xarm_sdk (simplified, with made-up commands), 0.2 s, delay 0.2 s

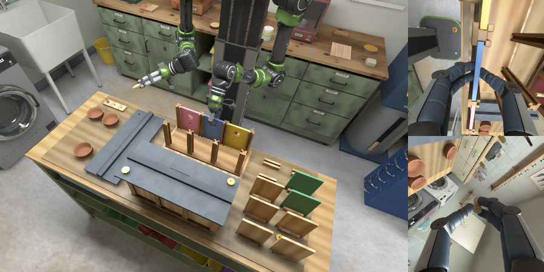R 429 -272 283, 83 -54 -13, 48 57 66, 4, tips 0 -11 145, 12 11 147, -12 9 146. L 391 69 171, 0 0 -100, 100 0 0, 1, tips 0 10 144, 12 -8 145, -12 -8 145. Base. Camera 1062 286 936, -58 -23 -78, -41 91 4
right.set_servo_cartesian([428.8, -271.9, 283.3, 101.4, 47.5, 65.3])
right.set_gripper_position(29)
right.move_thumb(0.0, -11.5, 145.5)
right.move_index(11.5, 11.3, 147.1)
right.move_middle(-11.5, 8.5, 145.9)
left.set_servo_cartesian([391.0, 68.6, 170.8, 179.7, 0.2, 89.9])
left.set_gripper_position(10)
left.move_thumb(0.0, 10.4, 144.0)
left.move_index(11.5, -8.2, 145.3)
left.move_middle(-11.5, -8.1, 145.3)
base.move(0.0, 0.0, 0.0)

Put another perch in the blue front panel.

right.set_servo_cartesian([431.0, -235.8, 277.2, 112.4, 63.6, 85.1])
right.set_gripper_position(0)
right.move_thumb(0.0, -9.1, 144.5)
right.move_index(11.5, 7.3, 146.1)
right.move_middle(-11.5, 7.1, 145.5)
left.set_servo_cartesian([390.7, 69.0, 165.4, 179.8, 0.1, 89.9])
left.set_gripper_position(0)
left.move_thumb(0.0, -18.3, 127.2)
left.move_index(11.5, 12.0, 135.3)
left.move_middle(-11.5, 13.2, 134.3)
base.move(-0.1, 0.0, 0.0)
